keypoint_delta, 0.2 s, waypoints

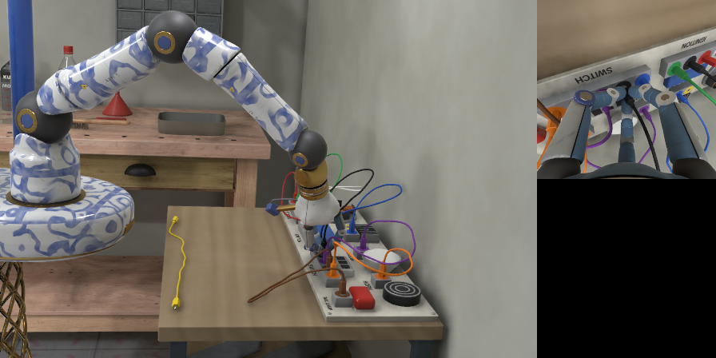R 146 509 1307, 22 91 35, 50 -42 76, 6, tips 0 -9 143, 9 6 145, -10 7 145. Base. Camera 562, 2 27 96, 100 -6 0

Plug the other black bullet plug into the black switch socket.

R500504500497502496501498503t500512493i473489481m526490482 B500500500
